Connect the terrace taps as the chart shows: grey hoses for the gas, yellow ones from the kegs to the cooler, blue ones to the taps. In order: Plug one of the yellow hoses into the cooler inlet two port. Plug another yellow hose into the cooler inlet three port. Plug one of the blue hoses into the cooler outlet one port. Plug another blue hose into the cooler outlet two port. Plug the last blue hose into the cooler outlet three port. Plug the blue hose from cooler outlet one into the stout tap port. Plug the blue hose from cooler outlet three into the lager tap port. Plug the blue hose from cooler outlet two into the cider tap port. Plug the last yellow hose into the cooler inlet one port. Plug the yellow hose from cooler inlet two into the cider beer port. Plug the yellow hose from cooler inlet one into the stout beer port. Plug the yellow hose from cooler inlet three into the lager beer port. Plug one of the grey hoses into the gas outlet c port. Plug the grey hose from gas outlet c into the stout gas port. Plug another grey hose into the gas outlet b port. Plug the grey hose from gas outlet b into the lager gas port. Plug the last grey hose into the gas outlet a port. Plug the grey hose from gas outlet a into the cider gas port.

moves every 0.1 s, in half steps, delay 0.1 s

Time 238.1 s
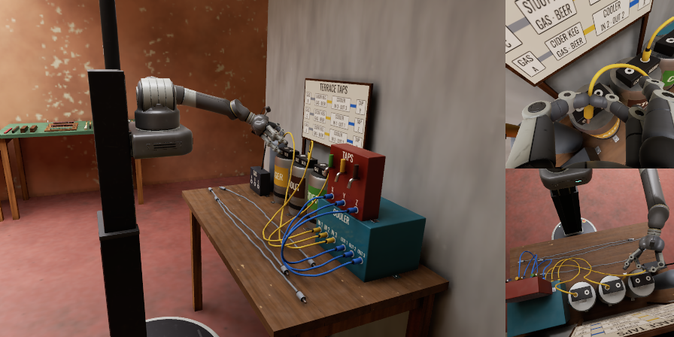C516 R541586695590544497482530406000t500488660i530594677m500509659r470595677e394529652

R546452489460508465500t500520485e532590496
R540478489468506472500
R530504490476504478500e532568492
R518524494486502486500e522542494
R506530498494500494500e512518498
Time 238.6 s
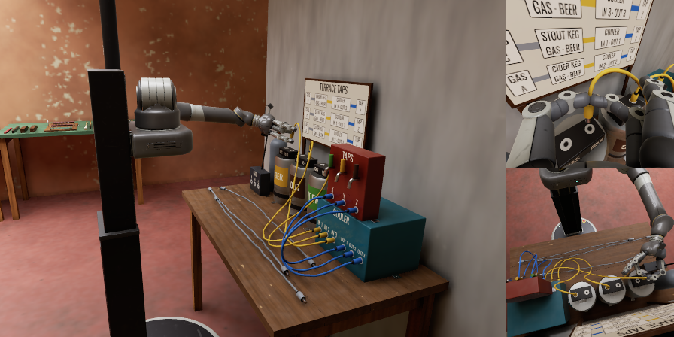C516 R552580692597517482481505402000t500488660i530595676m500509660r470595677e404551651

R500520498e506506500
R500508498
hold
R500500500
Rm500472480
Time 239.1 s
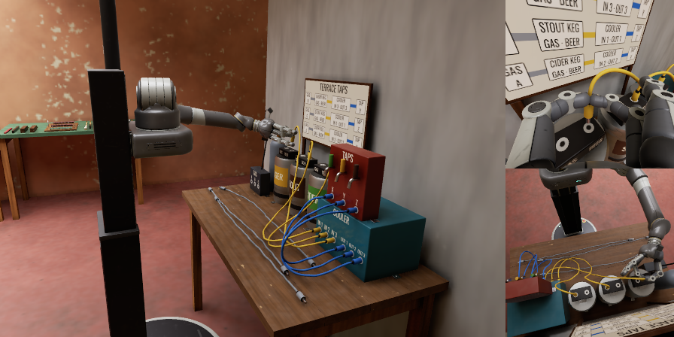C516 R552583692597516482481504402000t500488660i530595676m500509660r470595677e404552651

hold
hold
hold
hold
hold
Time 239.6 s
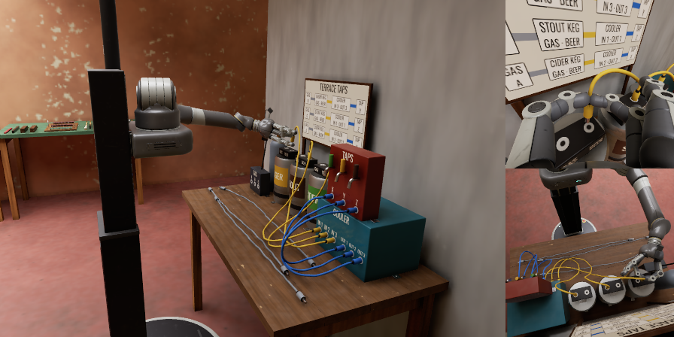C516 R552583692597517482481504402000t500488660i530595676m500509660r470595677e404552651

hold
hold
hold
hold
hold
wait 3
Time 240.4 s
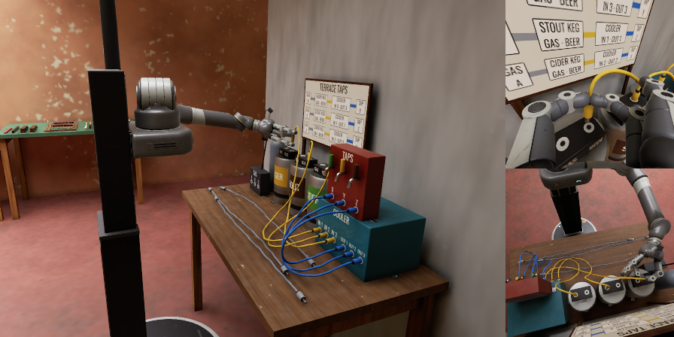C516 R552583692597517482481504402000t500488660i530595676m500509660r470595677e404552651

hold
hold
R500502500
hold
R500500498
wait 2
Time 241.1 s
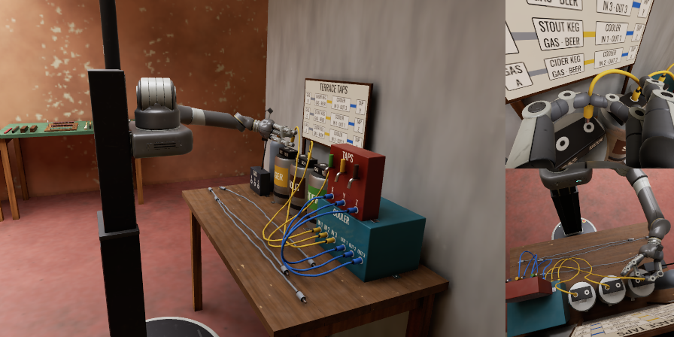C516 R552583692597517482481504402000t500488660i530595676m500509660r470595677e404553651

R500498500
hold
Re500506502
Re498510502
R500498500e496510504
Re496508504
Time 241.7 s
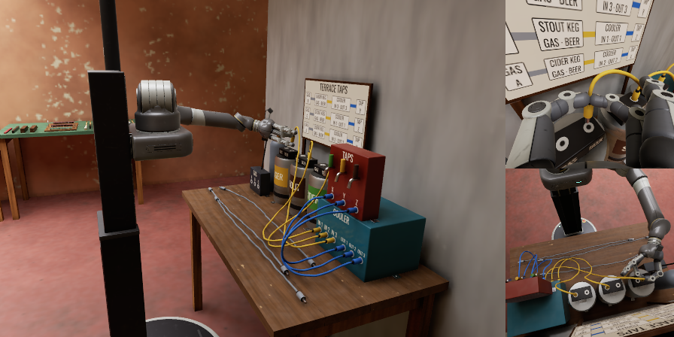C516 R552583692597517482481504402000t500488660i530595676m500509660r470595677e404554651

Re496512504
Re496512504
Re496514504
Re496514504
Re496514504
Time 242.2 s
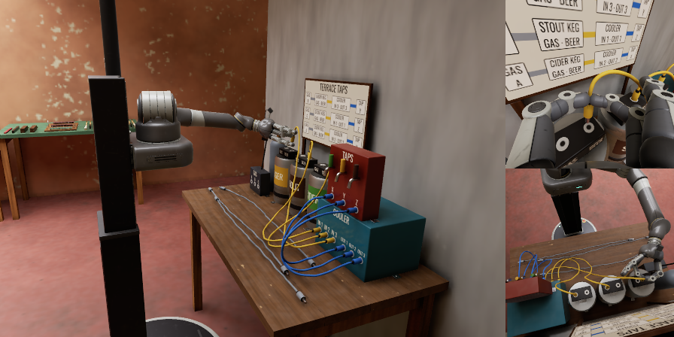C516 R552583692597517482481504402000t500488660i530595676m500509660r470595677e403557652

Re496514504
Re496516504
Re496516502
Re498514502
R500500500e498512502
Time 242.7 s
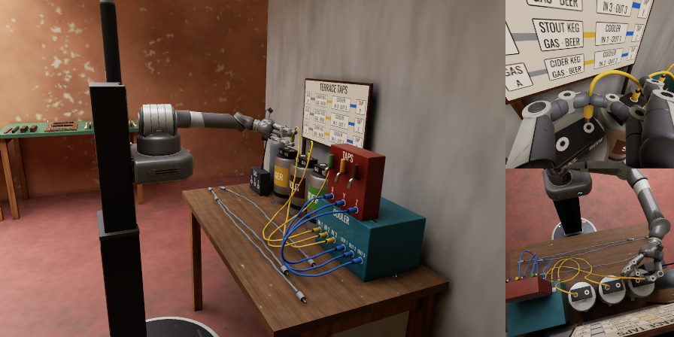C516 R552582692597517482481504402000t500488660i530595676m500509660r470595677e401561653

hold
Re498508500
R500500498
hold
hold
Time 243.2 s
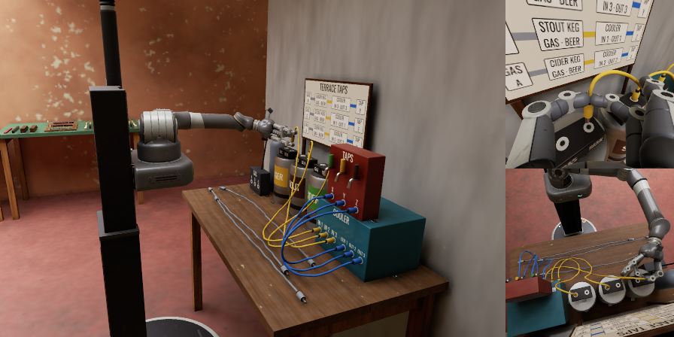C516 R552583692597517482481504402000t500488660i530595676m500509660r470595677e401563653

hold
R498506500496500496500
R496510502492500494500
R492516502490500490500e496558492
R492520502488498488500e496574488
R492520504488498490500e498562488
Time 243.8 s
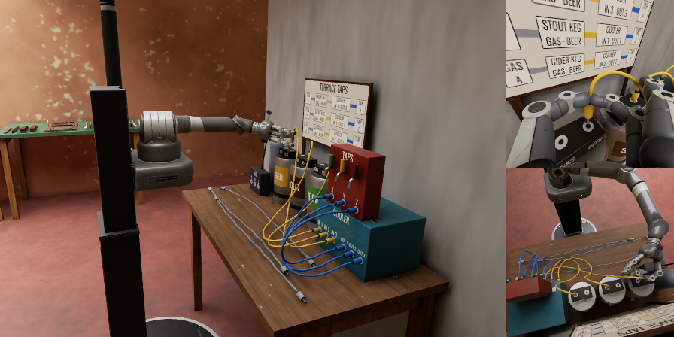C516 R551584692598511481481500402000t500488660i530595676m500509660r470595677e400570652

R496514502492500492500
R502512498
R508512496498500498500e506504500
R510512496
R508514498t500519486i500499500m500473482
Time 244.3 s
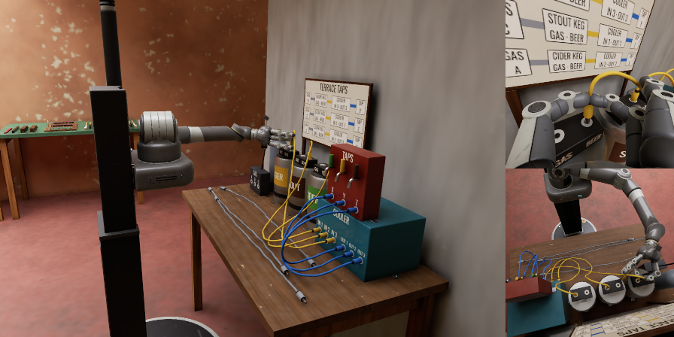C516 R551589692598504482482495402000t500488660i530595676m500509660r470595677e401579650

R504516498t500516488i500498500m500478485r500499500
R500516500t500518487i500499500m500475483e500498500
Rt500520485m500473480
R500508500i500501500m500472479
hold
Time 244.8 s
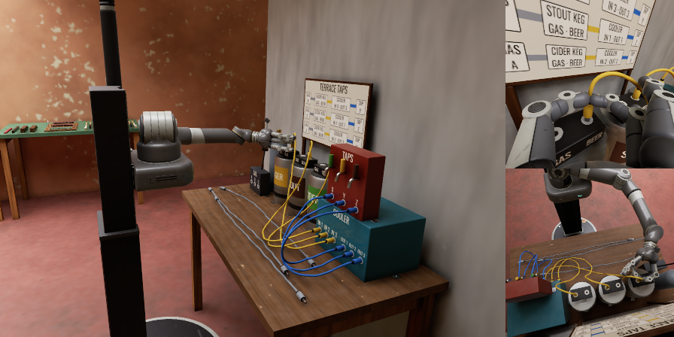C516 R552591692598504482482495402000t500488660i530593677m500509660r470594677e402580650

hold
hold
Re498488502
Re498478504
hold
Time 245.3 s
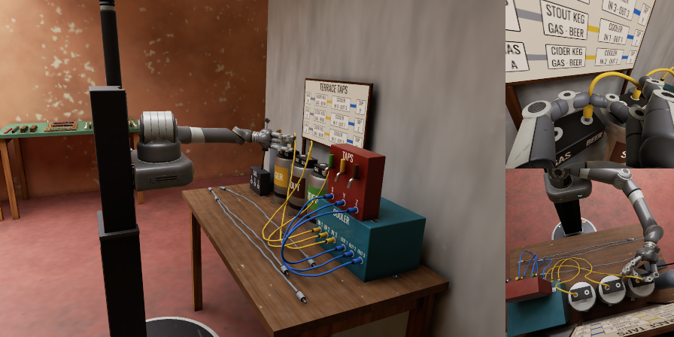C516 R552592692598504482482495402000t500488660i530594677m500509660r470594677e402577651

R500514500
R500524500
R500530500
R500532498
R500534498
